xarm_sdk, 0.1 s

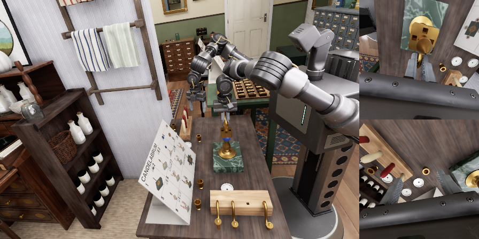R 499 -339 203, 0 0 -100, -73 68 0, 76. L 415 -105 225, 0 0 -100, 94 -33 0, 11. Base. Camera 728 692 780, -9 -85 -51, -97 19 -15
right.set_servo_cartesian([499.2, -339.5, 203.0, 179.9, 0.1, -133.0])
right.set_gripper_position(588)
left.set_servo_cartesian([415.2, -105.0, 225.1, -180.0, -0.1, 70.4])
left.set_gripper_position(82)
base.move(0.0, 0.0, 0.0)

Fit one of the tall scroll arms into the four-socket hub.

right.set_servo_cartesian([498.9, -339.4, 203.1, 179.9, 0.1, -133.0])
left.set_servo_cartesian([414.9, -105.0, 219.9, -179.9, 0.7, 70.4])
left.set_gripper_position(0)
